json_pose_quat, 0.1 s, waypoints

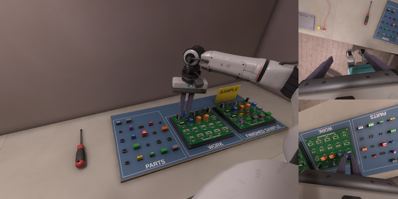R 400 -516 106, 0 0 -100, 74 68 0, 15. L 350 130 396, 0 0 -100, 0 -100 0, 128. Base. Head -42 34. Camera 135 -60 524, 61 -56 -57, -68 -74 0
{"right": {"position": [0.400, -0.516, 0.106], "rotation": [0.001, -0.402, -0.916, 0.001], "gripper": 0.015}, "left": {"position": [0.350, 0.130, 0.396], "rotation": [0.001, 1.000, 0.000, 0.000], "gripper": 0.128}, "base": [0.000, 0.000, 0.000], "head": [-0.741, 0.601]}

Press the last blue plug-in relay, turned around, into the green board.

{"right": {"position": [0.378, -0.562, 0.105], "rotation": [0.001, -0.548, -0.837, 0.001], "gripper": 0.000}, "left": {"position": [0.349, 0.130, 0.397]}, "head": [-0.740, 0.601]}
